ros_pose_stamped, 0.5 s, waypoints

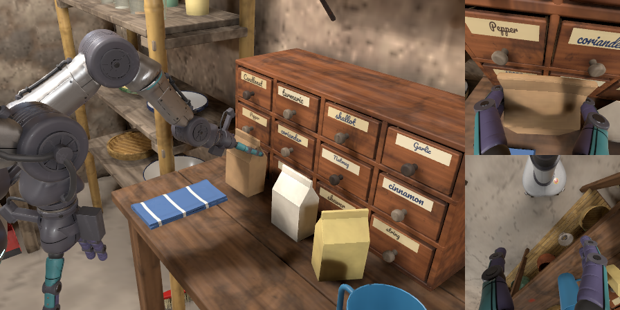R 272 -36 1011, 0 0 -100, 0 100 0, 83, tips 0 -50 96, 8 49 97, -8 49 97. L 382 524 908, 58 65 -50, 75 -67 0, 75, tips 0 46 96, 8 -40 97, -8 -41 96. Camera 498 -345 1349, -15 87 -47, 99 17 0
right_pose: {position: {x: 0.2719, y: -0.0361, z: 1.0111}, orientation: {x: 0.000, y: 1.000, z: 0.000, w: 0.001}}
right_gripper: {position: 0.0832}
right_thumb: {thumb_x: 0.0000, thumb_y: -0.0498, thumb_z: 0.0961}
right_index: {index_x: 0.0076, index_y: 0.0490, index_z: 0.0969}
right_middle: {middle_x: -0.0076, middle_y: 0.0490, middle_z: 0.0969}
left_pose: {position: {x: 0.3817, y: 0.5237, z: 0.9083}, orientation: {x: -0.790, y: -0.354, z: -0.457, w: 0.204}}
left_gripper: {position: 0.0749}
left_thumb: {thumb_x: 0.0000, thumb_y: 0.0456, thumb_z: 0.0959}
left_index: {index_x: 0.0076, index_y: -0.0400, index_z: 0.0969}
left_middle: {middle_x: -0.0076, middle_y: -0.0411, middle_z: 0.0964}

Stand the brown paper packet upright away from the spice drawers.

right_pose: {position: {x: 0.2718, y: -0.0362, z: 1.0111}, orientation: {x: 0.000, y: 1.000, z: 0.000, w: 0.001}}
left_pose: {position: {x: 0.3740, y: 0.5157, z: 0.9177}, orientation: {x: -0.790, y: -0.354, z: -0.457, w: 0.204}}
left_gripper: {position: 0.0591}
left_thumb: {thumb_x: 0.0000, thumb_y: 0.0408, thumb_z: 0.0969}
left_index: {index_x: 0.0076, index_y: -0.0350, index_z: 0.0969}
left_middle: {middle_x: -0.0076, middle_y: -0.0368, middle_z: 0.0975}
